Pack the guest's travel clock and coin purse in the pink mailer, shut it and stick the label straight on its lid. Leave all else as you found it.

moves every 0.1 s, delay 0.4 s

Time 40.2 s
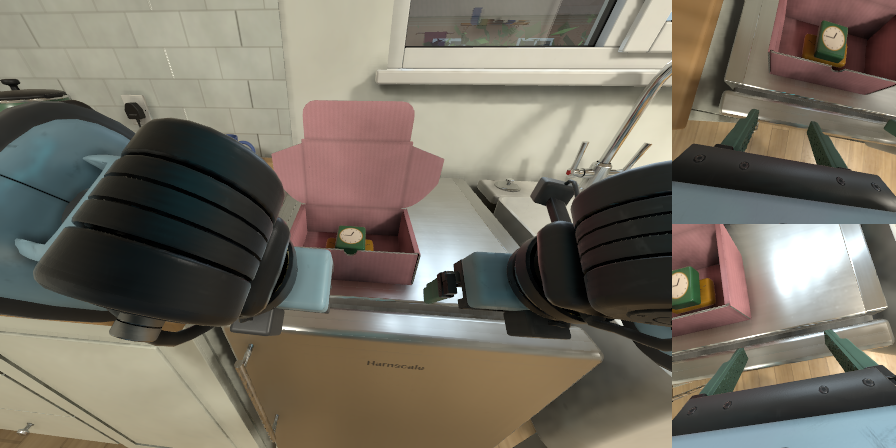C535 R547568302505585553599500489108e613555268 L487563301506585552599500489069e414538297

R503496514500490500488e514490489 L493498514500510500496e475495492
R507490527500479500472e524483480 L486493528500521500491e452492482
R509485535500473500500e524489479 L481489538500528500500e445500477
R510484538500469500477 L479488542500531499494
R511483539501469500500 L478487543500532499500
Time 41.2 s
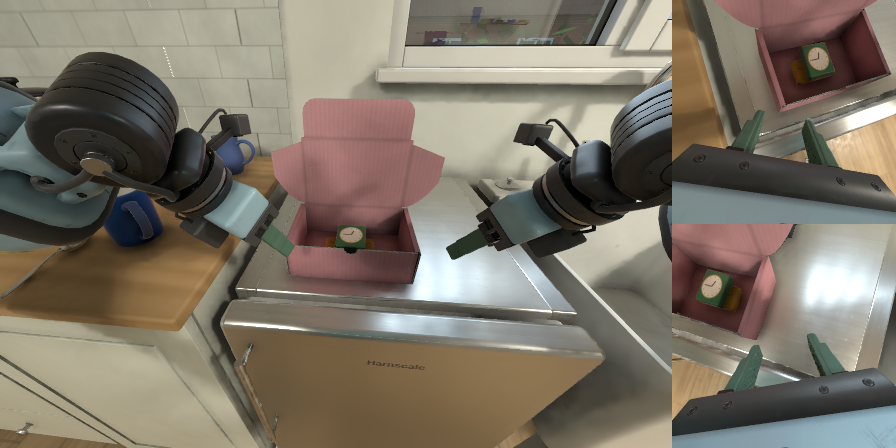C535 R554558324475585546588500548050e622551261 L475557325535585539575499434048e388542286

R503485528501474499500 L487488537500527500500
R501488524500477499500 L492488532501523500500
R500490522500479500500 L496489529501521501500
R499490520501481500500 L498491526501519501500
R498491517501484499500 L503492521501515500500
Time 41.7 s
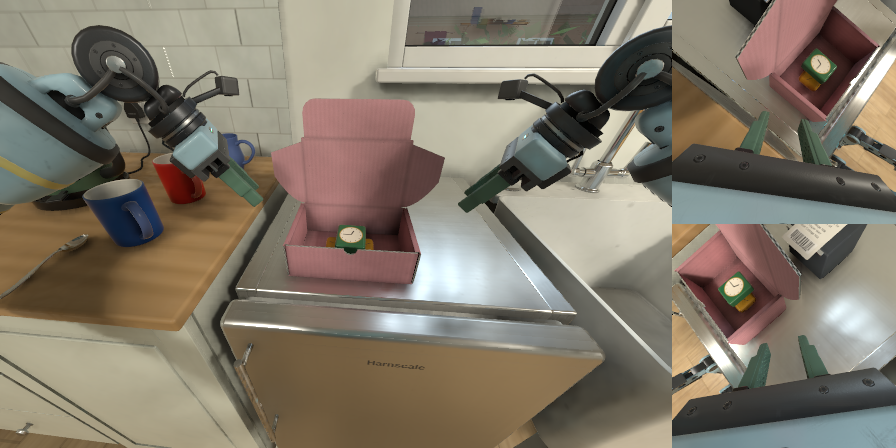C535 R557550341454585526550500587040e612546270 L465549347551585514529499404042e394542289

R497492514501487499500 L506493517501513501500
R497493513500488500500 L507494516501511501500
R499496509500492500500 L505496510500507501500
hold
R500500500
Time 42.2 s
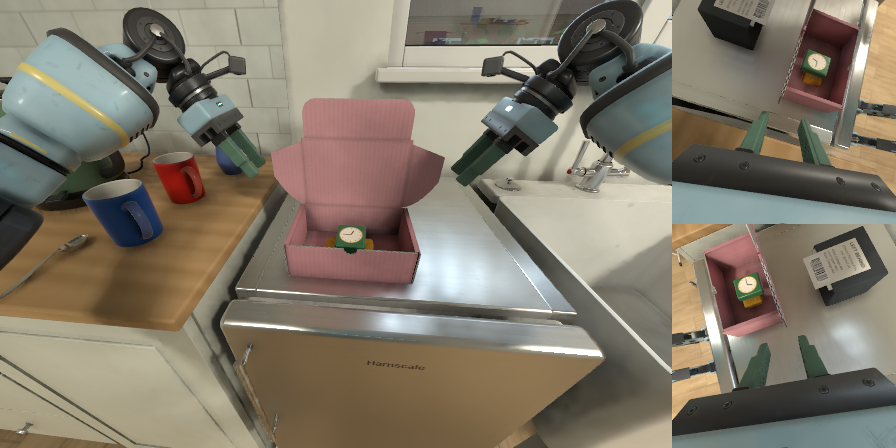C535 R556544351448585510518500598040e595535279 L465544360553585497496500400042e414533297

R500500500
R500501501500500500500 L501501501
R492506500 L507506499
R482512500 L515513496
R478516501500499500500 L519516495
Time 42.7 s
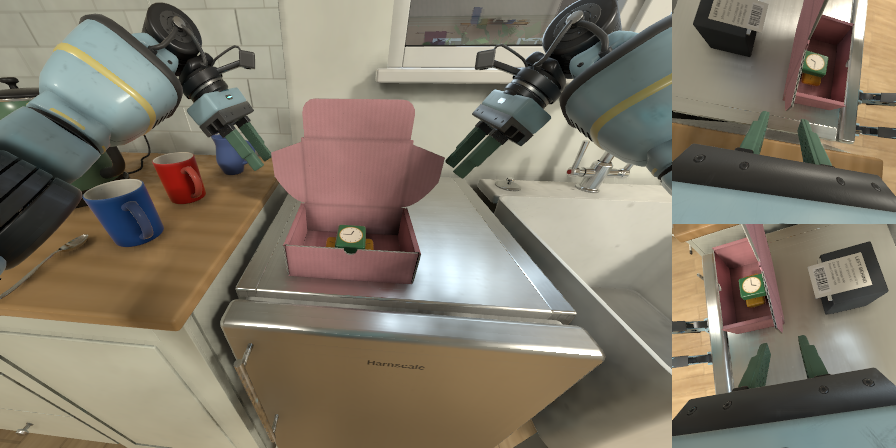C535 R555543353447585506511500599040e588531281 L466543363552585494489500401042e422529298

R477516501 L519515496
R485511500 L513510497
hold
L500500500
R500499500500500500460 L500500500500500499460
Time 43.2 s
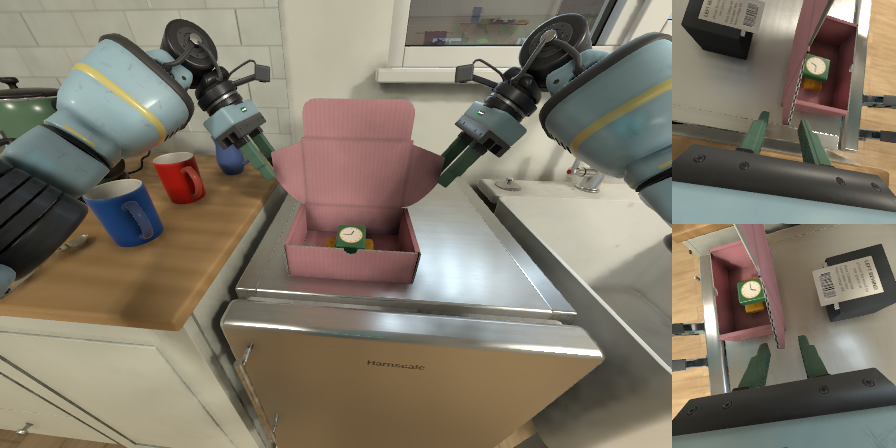C535 R546549354448585505510500600040e588536282 L474549361552585494490500401042e420534298

L500500500
hold
hold
hold
hold
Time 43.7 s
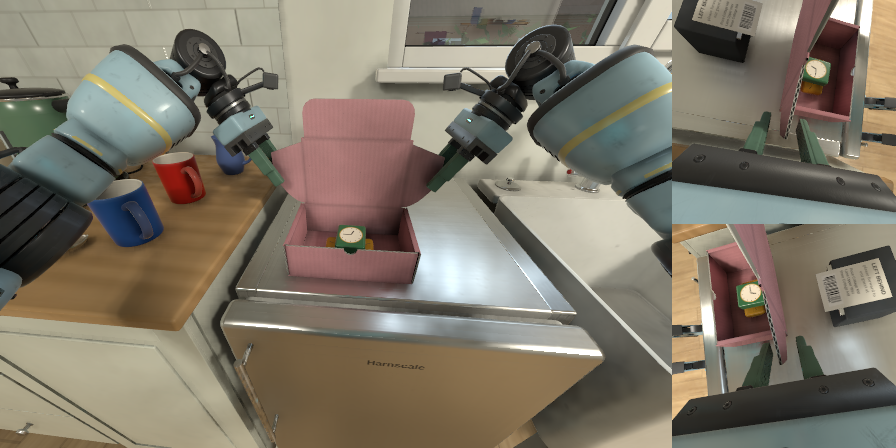C535 R545550354448585505510500600019e587537283 L475550361553585494490500401022e420535298

hold
hold
R499500496500511500500 L500500496500489501500
R498500492500521500500 L500500492500479501500
R496500489501526500500 L502500489500474500500
R495500489500527500500 L503500489499473500500
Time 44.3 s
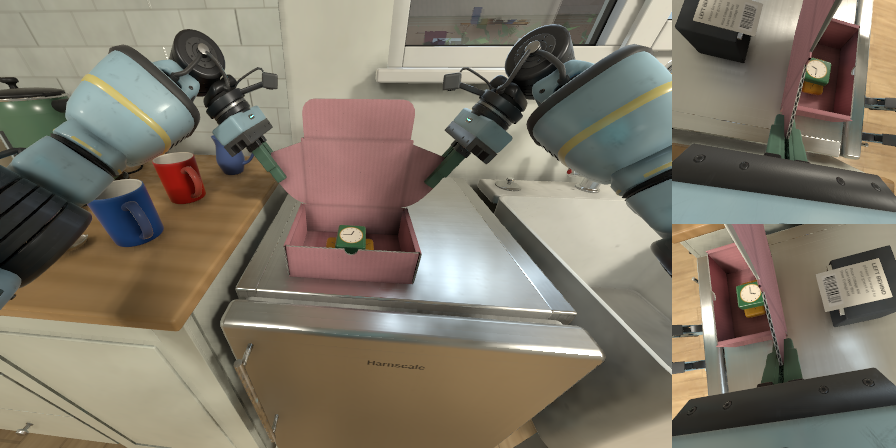C535 R545550354448585505510500600003e587537282 L475550361553585495490500401002e420536298

R494501490500527500500 L504500489499472500500
R493501491500528500500 L505500490499472500500
R492501492500528500500 L506500490499473500500
R491501493500528500500 L507500491499473500500e495491497
R490501494500527500500 L508500492499472500500
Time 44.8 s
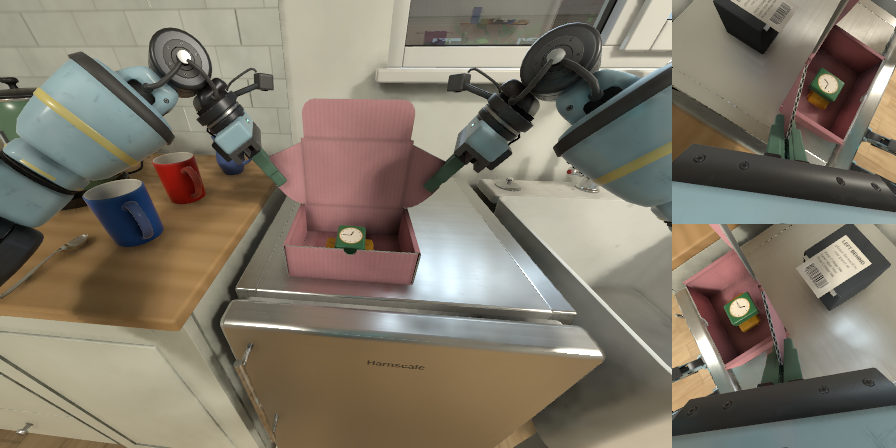C535 R544550349456585529554500584003e602544277 L475550356549585520536500407002e404540294

R490501494500527500500 L509500492500472500500
R489501495501527500500 L510501492501473500500
R488502495502527500500 L511502493502473499500
R488503495505526500500 L511503493504473498500
R488505494508525501500 L511504492507475498500
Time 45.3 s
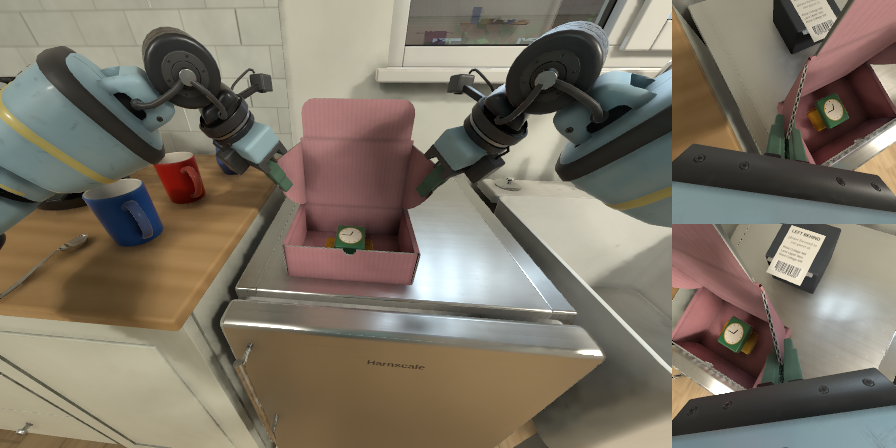C535 R539550345476584548589500545003e604543276 L479550351533584543579500438002e401537292

R489508493512522501500 L509507491512478497500
R490511492517518501500 L508510491517482496500
R493514491522510501500 L505513490522490495500
R495516491524503499500 L502515490524497497500
R497517492524499497500e512514494 L501516492525501498500
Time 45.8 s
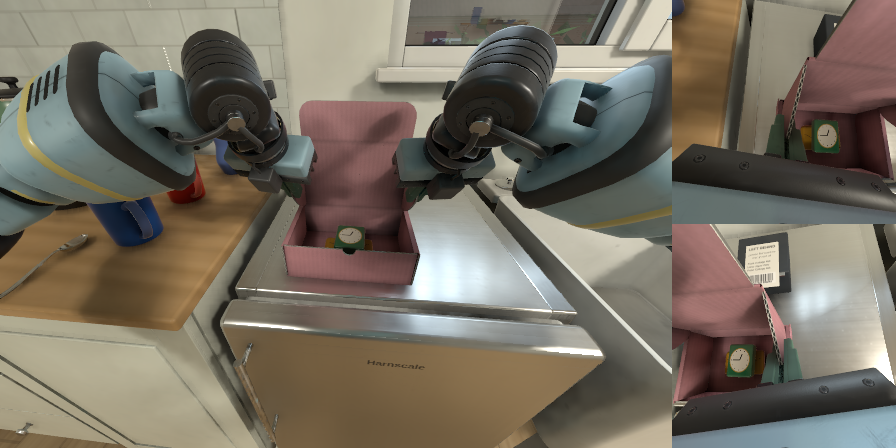C535 R534552342503576565600499497003e598541279 L483552347510576564599501484002e407534295

R498517493522498497500e511505494 L501515493523502499500
R498511496513498498500e508500496 L501509496513502500500
Re502499499 L502503499504502500500
hold
hold
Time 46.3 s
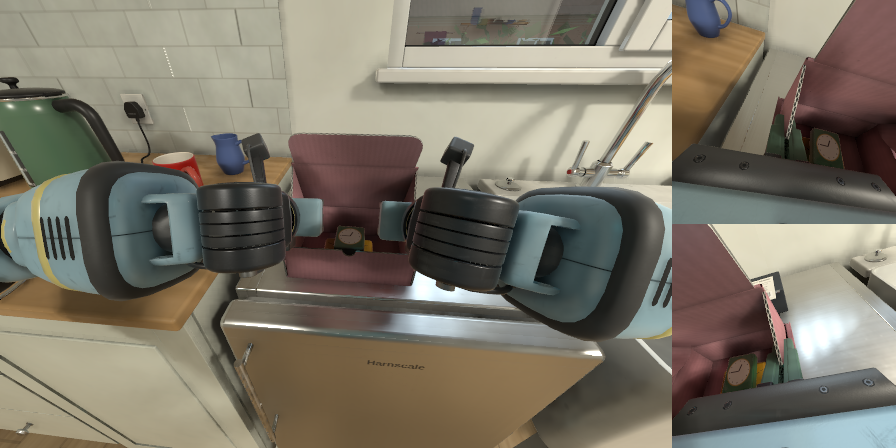C535 R533559337511539592599502487003e602548277 L484559342507539592600498493003e403543294

L502499497500501501518
L501497492500501501520
R499502501499499499500 L498491480
R500502501 L495485469499501501505e497487498
L493479469499504503500
L493472476498508506508
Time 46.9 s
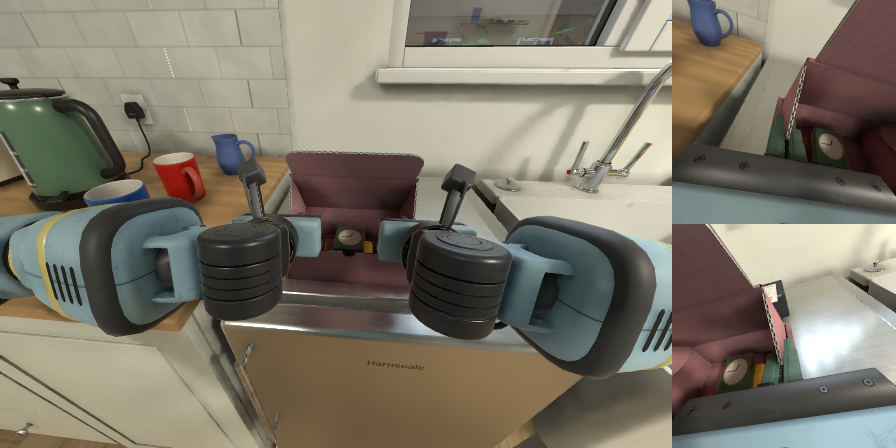C535 R532560337511535593599502488003e603548276 L484560340508536593600499492015e403544294

L495462487495516511500
L499453497494522516508
L504451504493526517500
L510454507493527517509e491474487
L517459510493528516500
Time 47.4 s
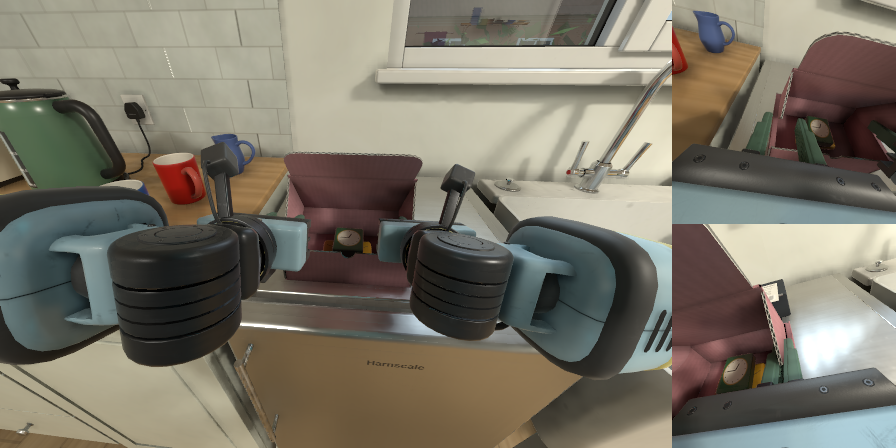C535 R532560337510535593599501489003e603548276 L481549326515539591598505482035e396535290

L523464513493529516510
L529471516493529515500
L533479517493529514504
L536488519494529514500
L538496519495528513500
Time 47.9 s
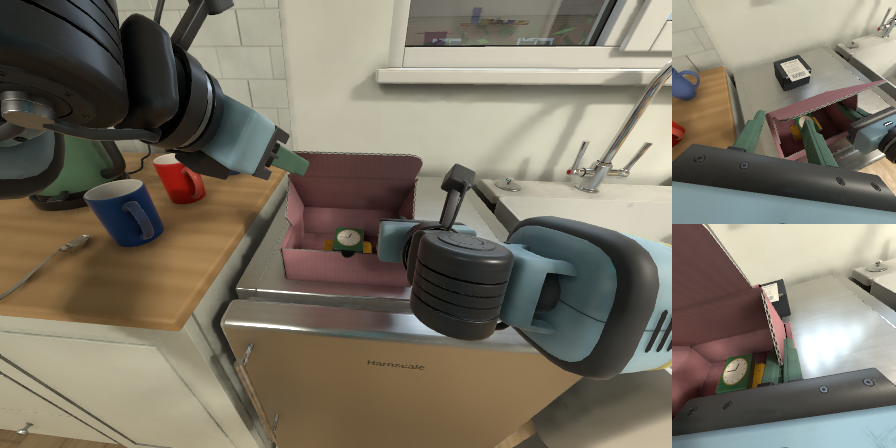C535 R532560337510535593599501489003e603548276 L487524329540558570572527436058e395521286

L540507518496529511500
L539516515496528510500
L528522505498521507500
L515523493499512504500
L503523487500505501500
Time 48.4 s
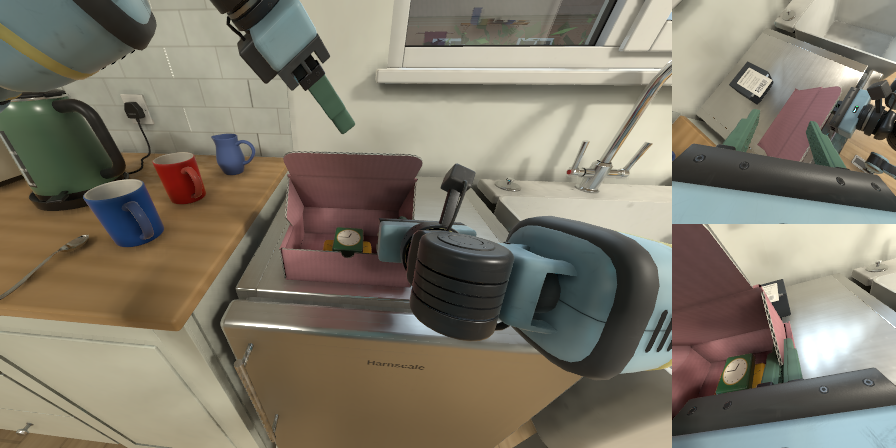C535 R532560337510535593599501489003e603548276 L506516338552578536520530407066e422517294

L499522486
L498525489
L499530494500500501495
L500533502
L500532508500500500471
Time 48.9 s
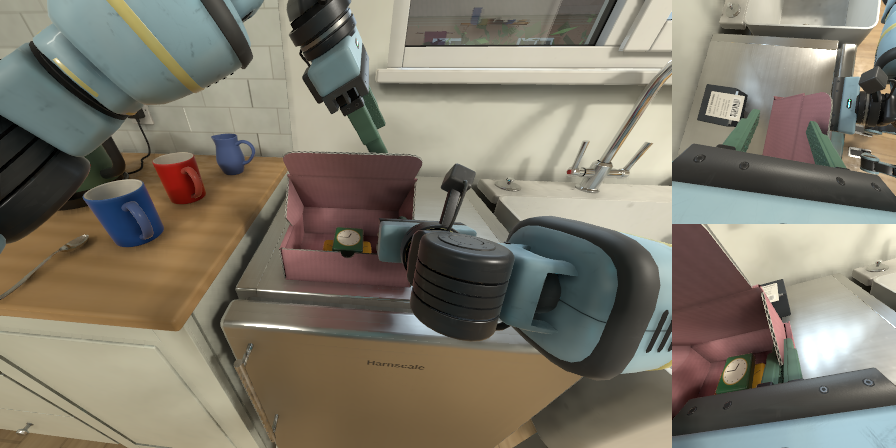C535 R532560337510535593599501489003e603548276 L516528337553583518490527404065e428522297

L500527511502500500500
L501521511504499500465
L501512512508499500500
L500505514512500499500
L500505510509500500500
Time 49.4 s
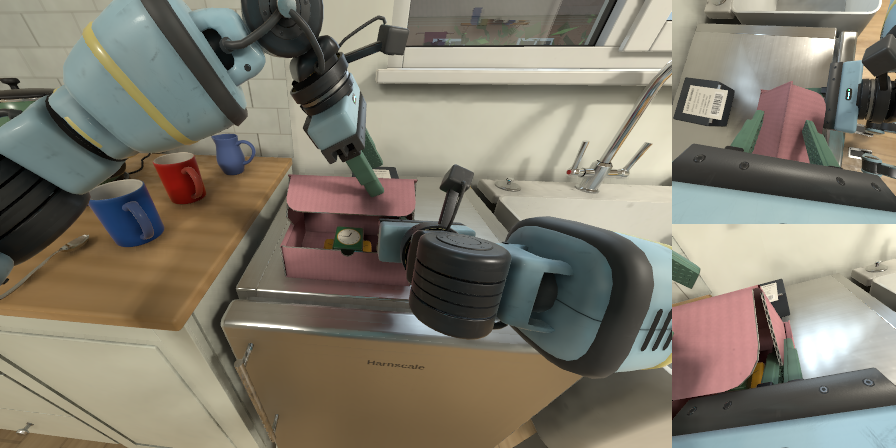C535 R533560337511535593599500488003e603548277 L516541335553583517490527404040e424530298

L500503507504499500500
hold
hold
hold
R498500495501499501518e502496499
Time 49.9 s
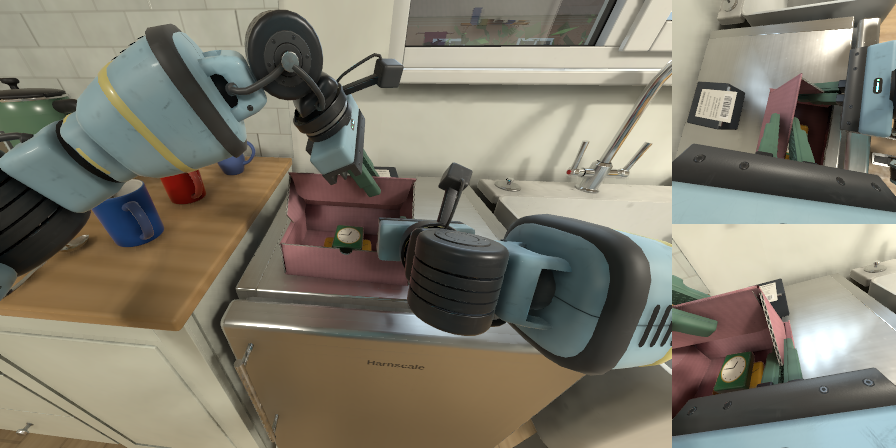C535 R533560337512536592599500487003e602547277 L517545339554579528489540409014e422532298

R498497489501499501520e501489499
R499491476e503476497
R501487466e505462494
R511486467e512460487 Le499500500
R523489475499500499504e522471480 L499501501
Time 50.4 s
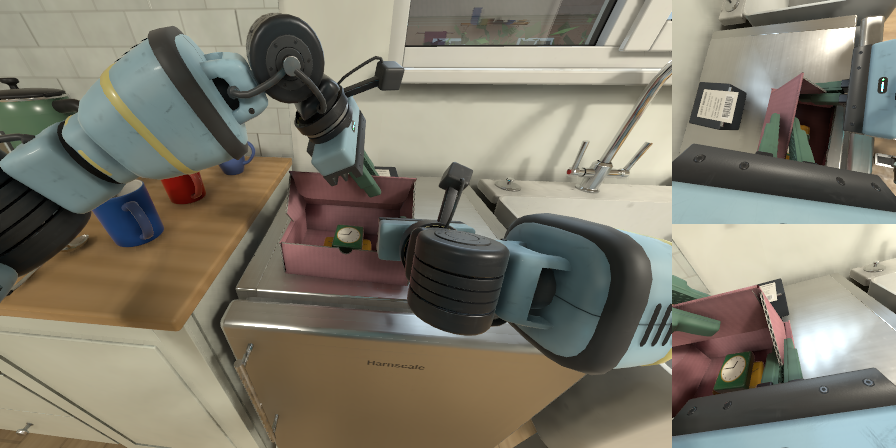C535 R532560336511536593599501488016e603545276 L517545340554579529490540409014e422532298

R527490491498498495500
R525491506497495489505 L499502500501500500504
R518490521496490481500 L498506496503501500500e493500499
R511489531495486474506 L497510491505502500506e487504498
R508487534494485471500 L496512489507502499500e483505497
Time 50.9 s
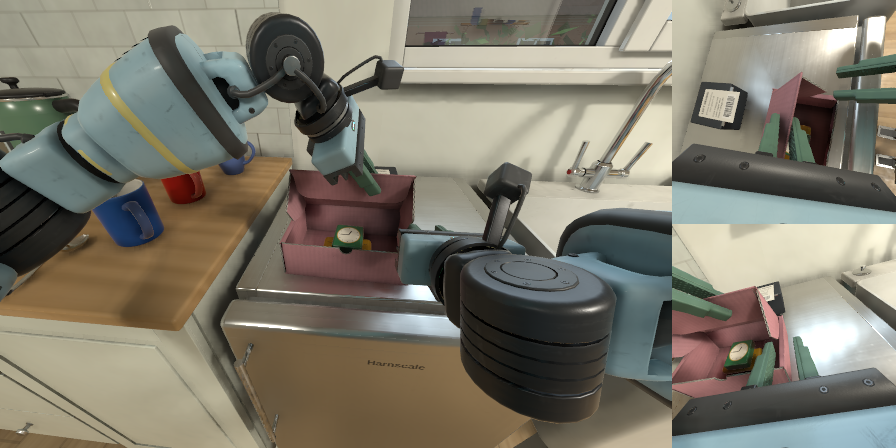C535 R538553321510535593599499489027e611529269 L517544340554579529490541409014e422532298

R508486535494485470506 L496513489508502499500e483507497
R508486535494484470500 L497514489508501499500
R508487534494484470504 L498516490507500500503
R508486534495484470500e492493504 L498515491507500500500
R508487534495484470500e490494506 L498516492506500499505
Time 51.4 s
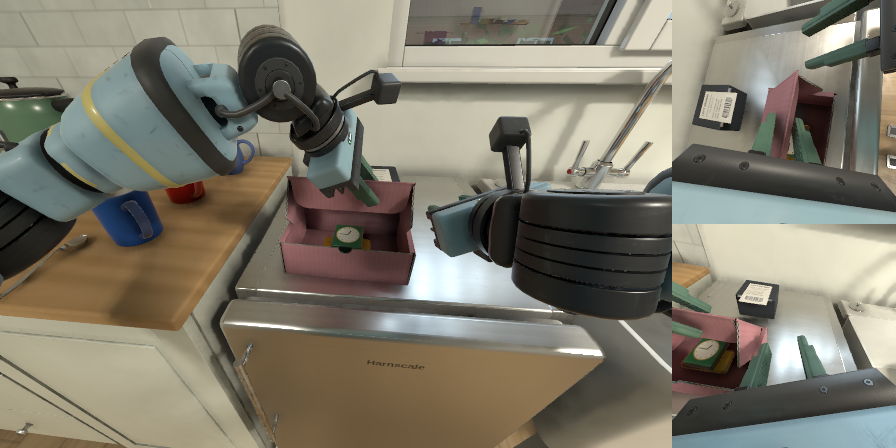C535 R546547335507541591590458512043e616522261 L516548336556575535488549414024e415534297

R509488535494485470500e487492507 L499516492
R509487534494485470500e486497510 L498516492497499501510
R508488531495486473500e485497510 L498512491488500502500
R507490526496488477500e485494508 L499509492481500503505
R504493515498493486500 L499506493478500503500
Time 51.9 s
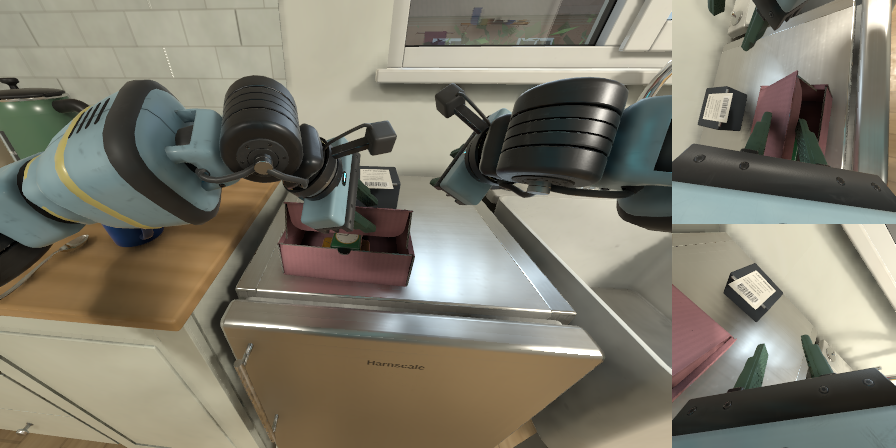C535 R551540354506549587547421541048e611516264 L515555331558569545489561421035e410538296

L499507493477500504500
L500505495477500504500
L500504496477500503496
R500500500 L500505499478500503500
R500500500500499500500 L500506501480500503500
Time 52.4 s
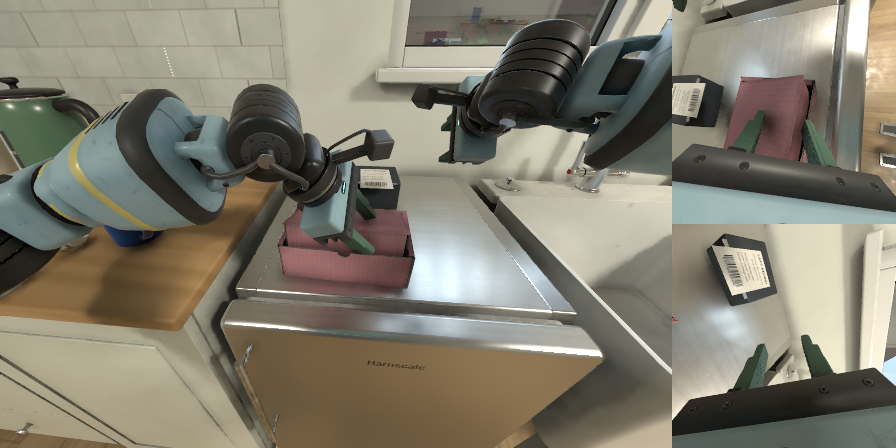C535 R554535366509553584505415553048e605515267 L514560327554580524487537408052e414539297

L501504502487500502500
R500501501500500500500
hold
R500500500
hold
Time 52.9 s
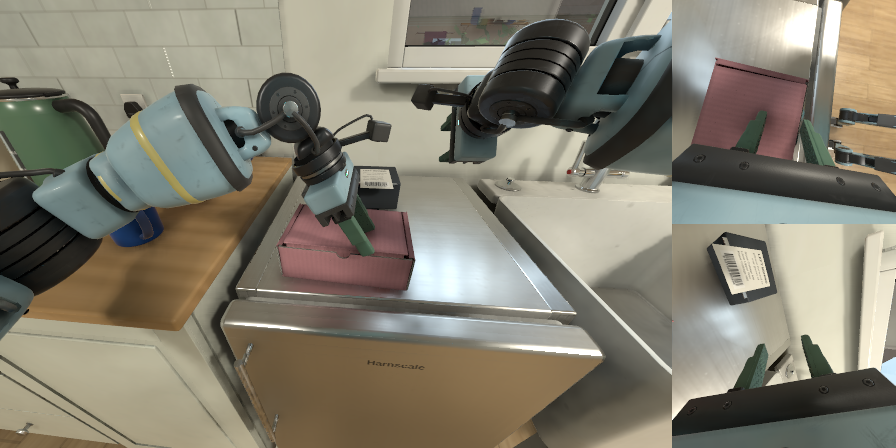C535 R554535366508553584505415553048e605515267 L514562326550586491485498401048e422540299

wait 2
L500502500
L500505500
L500507501
L500507501
L500508500
L500500501
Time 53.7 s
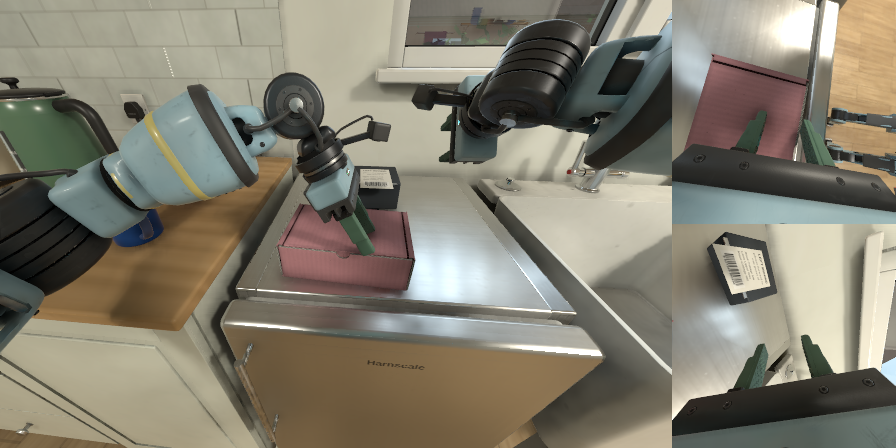C535 R554535366508553584505415553048e605515267 L514562326549586490486496401048e422541300

hold
hold
hold
hold
hold
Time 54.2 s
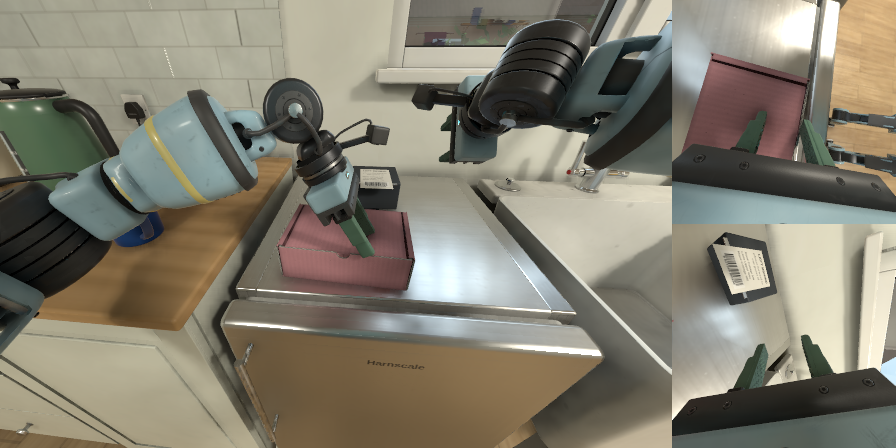C535 R554535366508553584505415553048e605515267 L514563326549586490485497401048e422541300

L496488502500499500497
R498501500 L489477505500497500500
R489507501 L476478512501494499485
R478515503 L464486518501491498477
R467522505 L457491521501489497500
R460526505 L457492520501489497488
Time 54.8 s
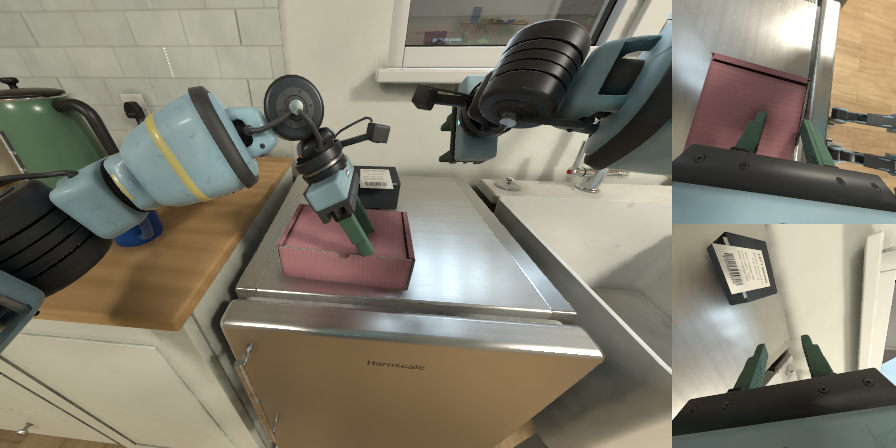C535 R554535366508553584505415553048e605515267 L513559327549586490487496401045e421538299

R457529505 L458492520502489497500
R458528505e466508518 L458491520502489497491
R465523504 L461492519501490498500
R474517503 L467494516501492498500
R487509502 L482496509
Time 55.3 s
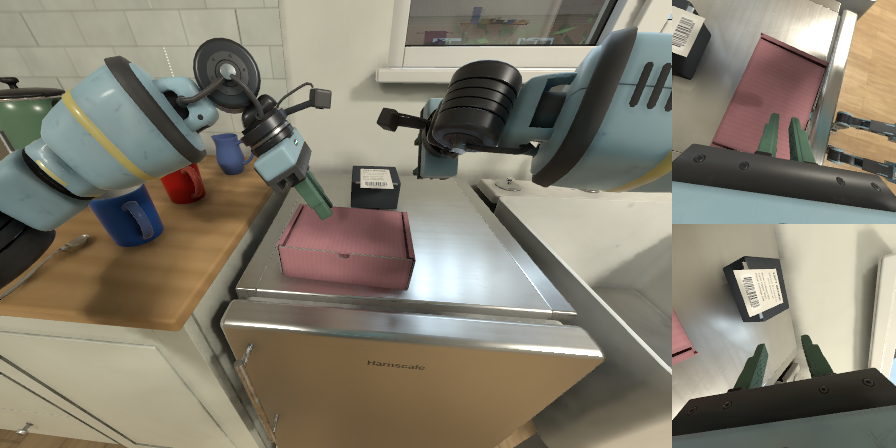C535 R539545368508553584505415553048e593519276 L493553337554584501505499400010e405538294

R496503500 L494499503500499500500
hold
hold
R502503507
R504506514
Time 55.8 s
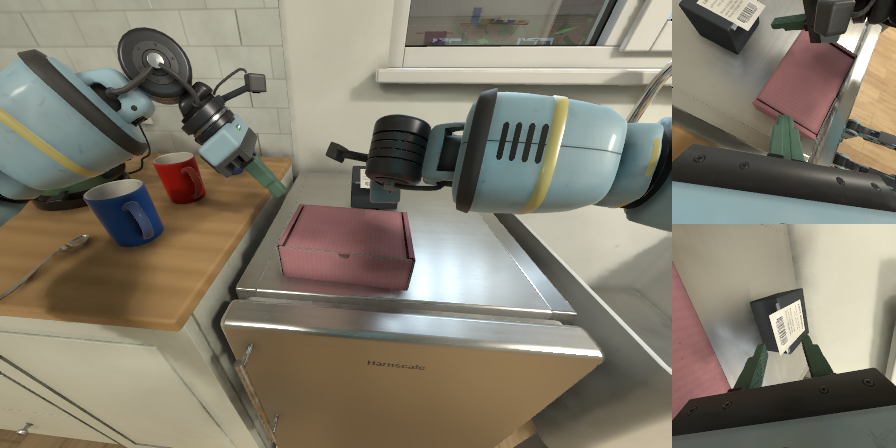C535 R525554370509553585505415552048e584522280 L477549345556582510518500402000e397539291

R504509516500501500500
R502508515
R501508514
R502507513
R501505508
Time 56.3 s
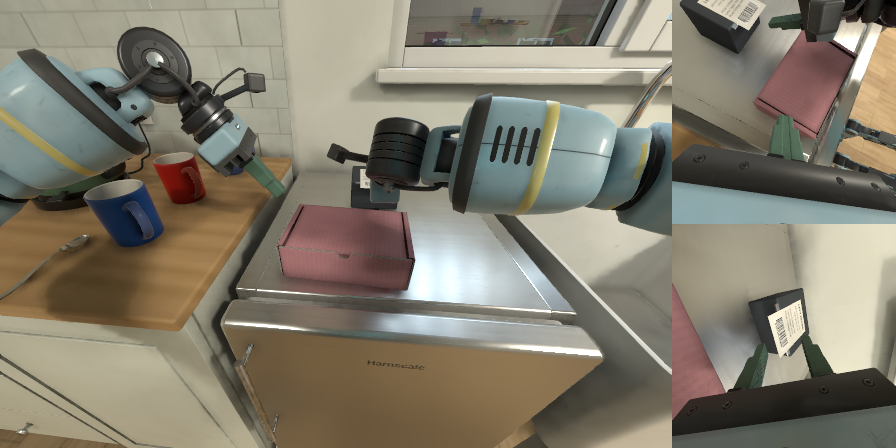C535 R526556374509553584505415553048e582524281 L477550345556582510518500402000e397539291

hold
hold
hold
R500500500500500500460
R500500500500500500460
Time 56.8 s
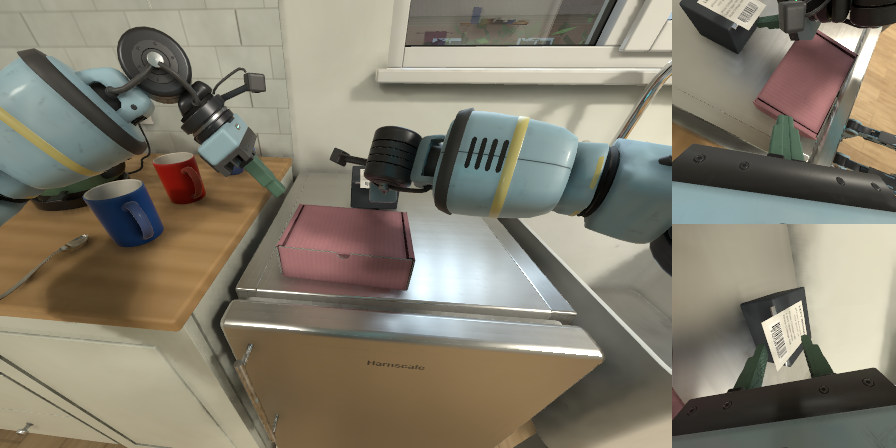C535 R527560380509553584506415553048e579527283 L477550345556582510518500402000e397539291

R500500500500500500460
hold
hold
hold
hold
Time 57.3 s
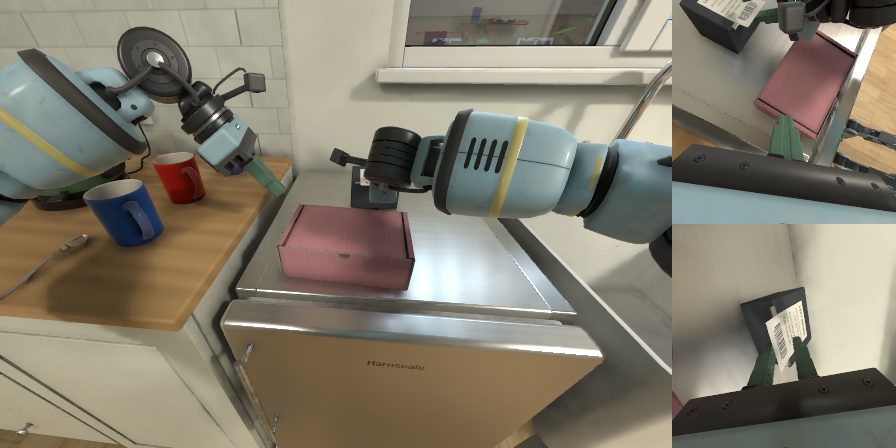C535 R527560380509553584506415552011e579527283 L477550345556582510518500402000e397539291

hold
R500496500
R500489501
R500482501
R500481501
R501478503
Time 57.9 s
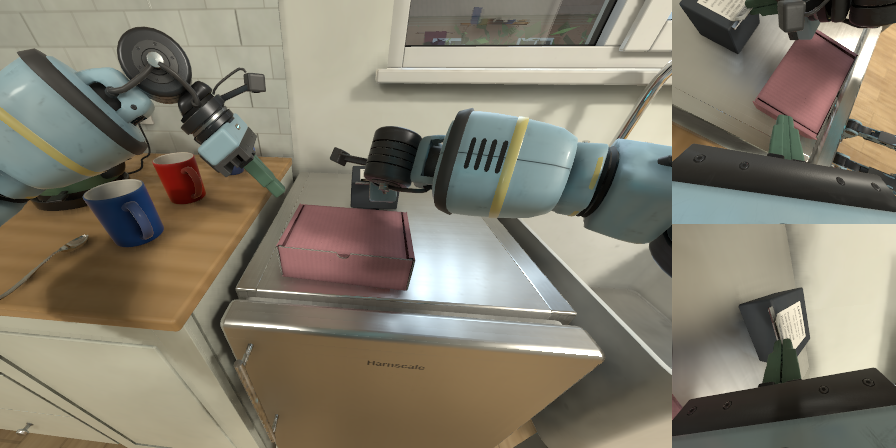C535 R527559380509553585506415552000e579527283 L477550345556582510518500402000e397539291

R501476503
R500474503
R499472501500499500500
R498474496500494500500
R496481490501488501500
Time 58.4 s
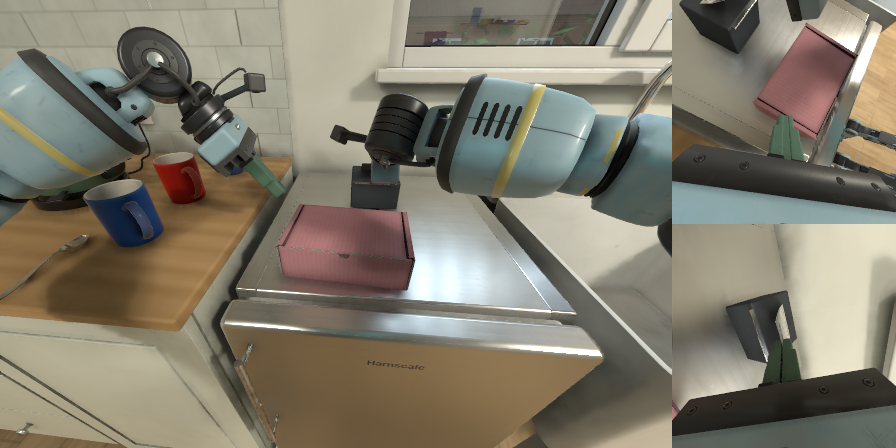C535 R527548381509553584506415553000e578522282 L477550345556582510518500402000e397539291

R494491484501481501500e530496491
R491501478501476501500
R490504475501473501500
R490505474501472501500
R490505473501473501500
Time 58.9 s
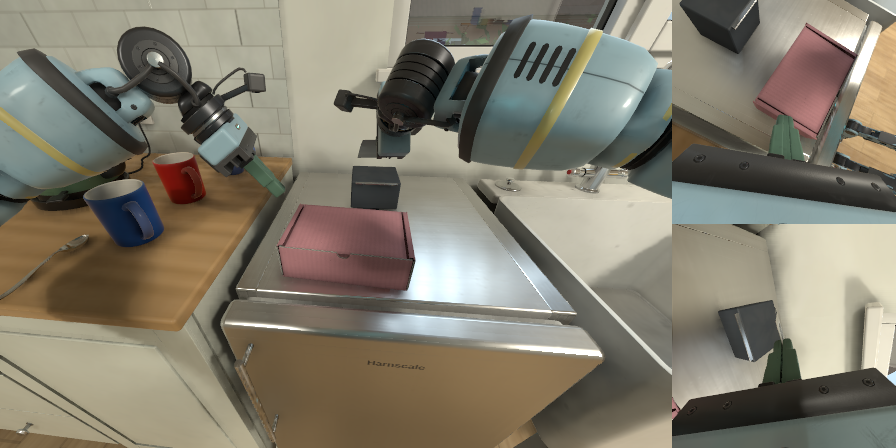C535 R525537378494552585497415552000e584518279 L477550345556582510518500402000e397539291

R490504472500473501500
R490504472500473501500
R491504473501472501500
R491504472501472502500
R492504472501473502500
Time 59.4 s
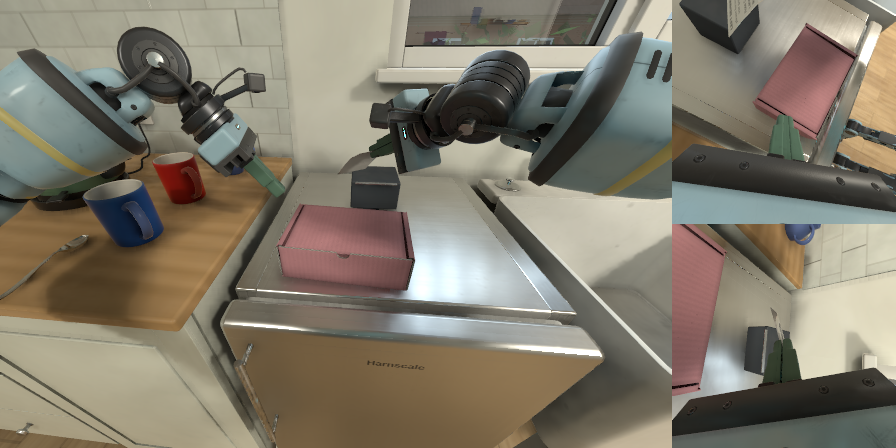C535 R519539363453551572473414543000e602524273 L477550345556582510518500402000e397539291

R492505471501473501500
R493504471501473501500 L502500500
R493503472501474501500 L511504498
R495503476501477501500 L520509496
R497502485501486500500 L525511496
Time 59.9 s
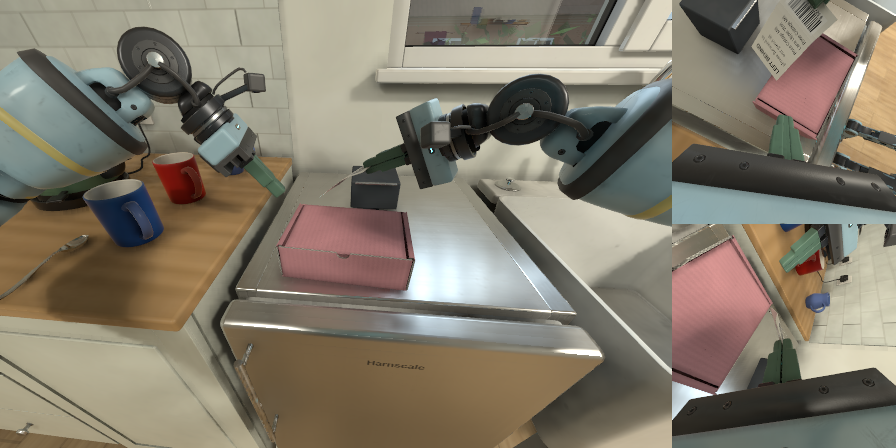C535 R515541348422548541458412523000e608537272 L477550345556582510518500402000e397539291

R499501495500495500500 L523509496e510500505
Re500497500 L514506497e505498502
R500501500
hold
hold
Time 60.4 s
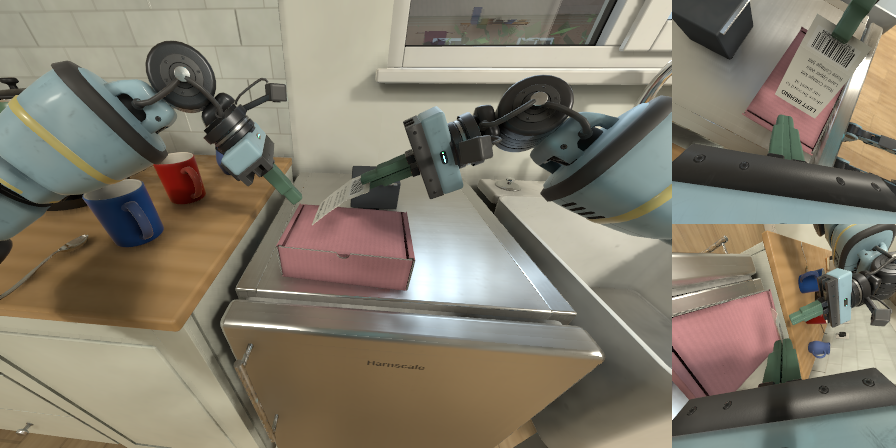C535 R512542338413547515454412507000e606544274 L486553343556582510518500402000e401540293

R500509501
R500516500
R502518500
R503516500 L502501500
R504515499 L509504498
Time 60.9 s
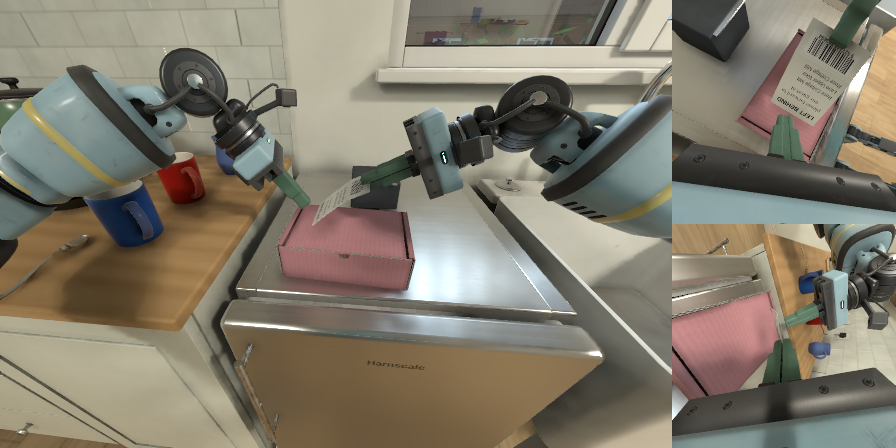C535 R512543338413547514454412508000e606544274 L488554343556582510518500402000e401539293

R505515499 L518508497
R506514499 L522509497
R506514499 L521510497
R505513499 L515512497
R505513499 L510513498
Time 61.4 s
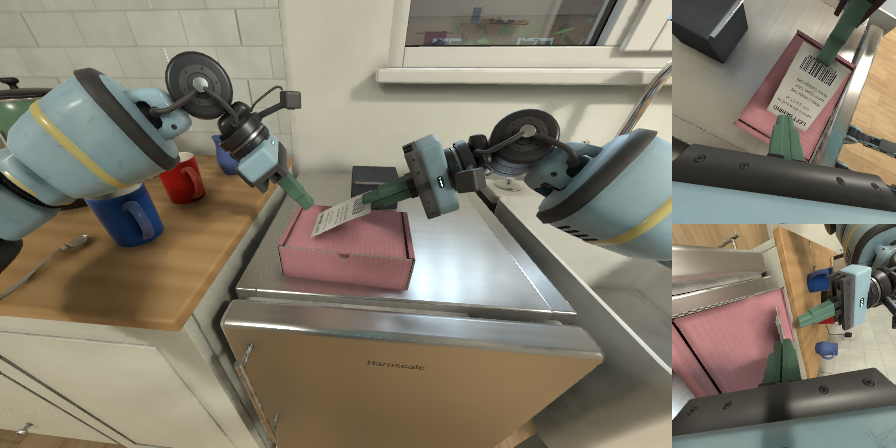C535 R514552338413547514454412508000e609550273 L491556342556582510518500402000e403540294

R503508500 L505512499
R501502500 L502509499
L500508500
L500507500
hold
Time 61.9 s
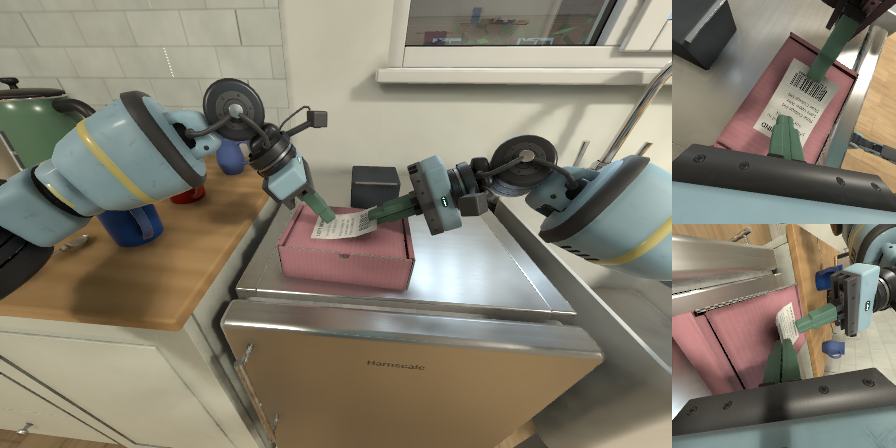C535 R517559337413547515454412508000e611554271 L499562341556582510518500402000e407542296

R500501500
hold
hold
R505499499499500500514
R511497498499500499511
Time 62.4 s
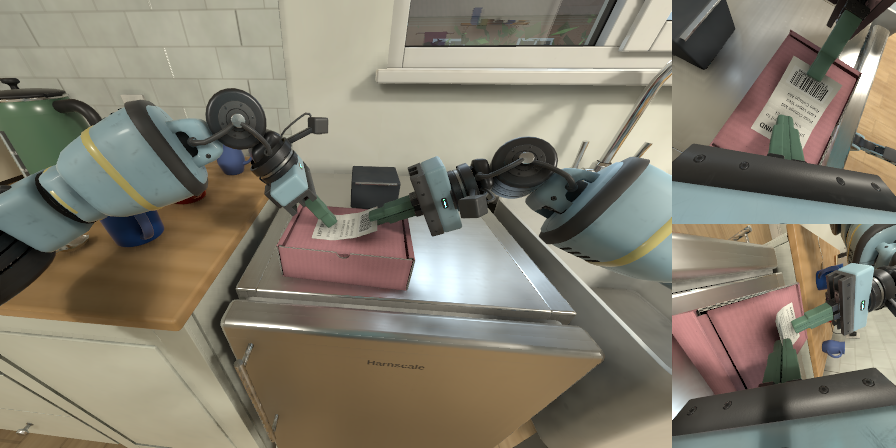C535 R517559337413547515454412507000e611554271 L499563341557582511518501402000e407543296

R518495498499500497500e508490495
R517494498499499494496
R505493500498499488500
R491492502497500484500
R478496504498500486500
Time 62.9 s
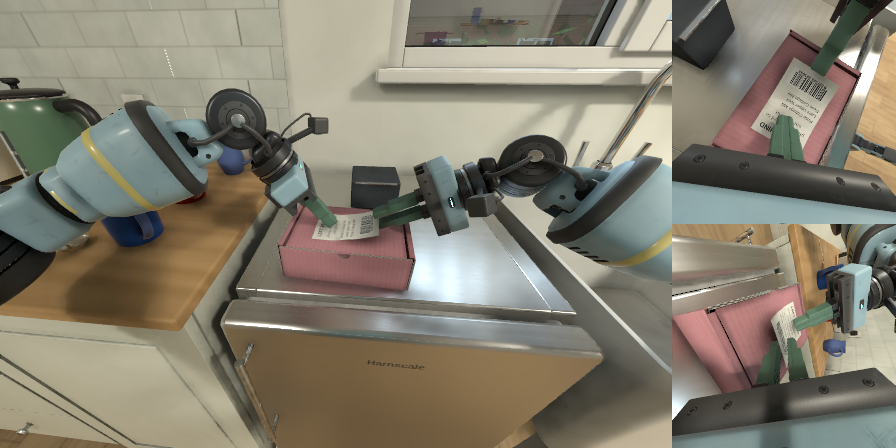C535 R521558337414549515452413508011e613552269 L499563341557582511518501402000e407543296

R471502506499500492495
R467507506
R468508506500500499500
R477511504
R487514502
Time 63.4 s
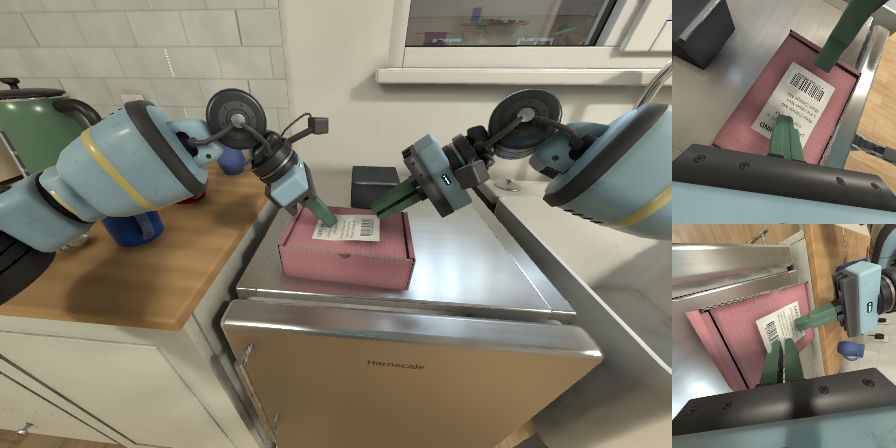C535 R515555338426566512435425511000e604541275 L499563341557582511518501402000e407543296

R494516502
R496514501
R498509501e500500500
hold
hold
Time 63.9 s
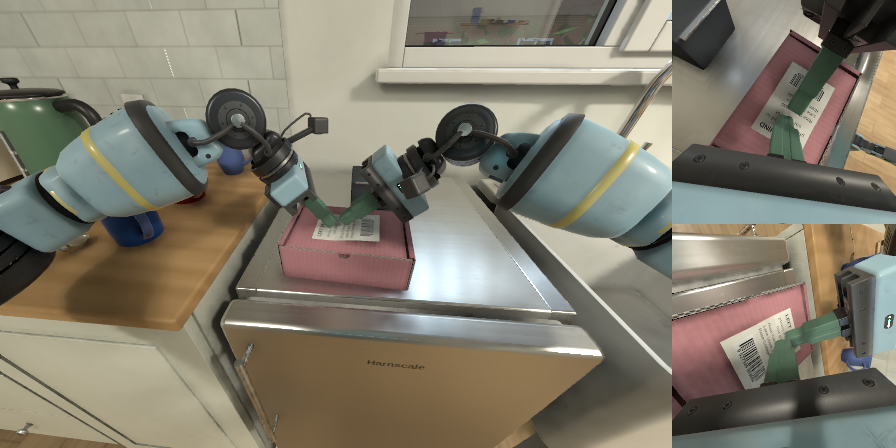C535 R504562339427567512434426511000e597543279 L499563341557582511518501402000e407543296

hold
R501505500 L500508500
R505504500
R511504499
R517504498
R520505498
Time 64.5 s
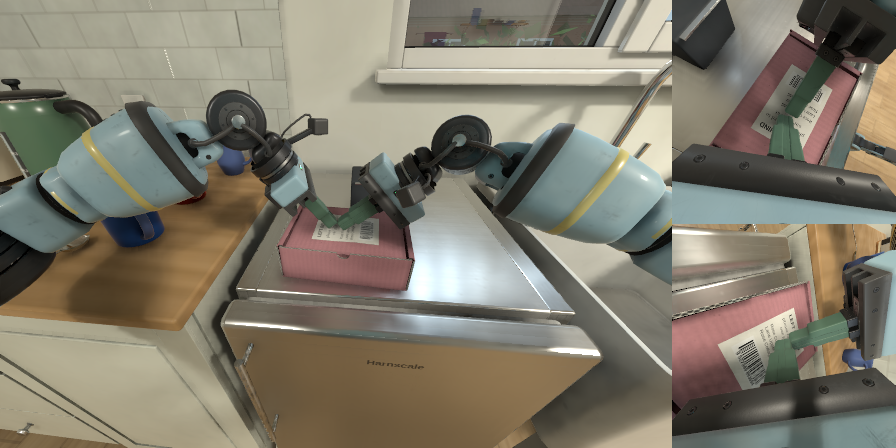C535 R504563340426566513435425510000e598543279 L499563341557582511518501402000e407544296

R520505499
R520505499
R520505499
R520505499
R520505499
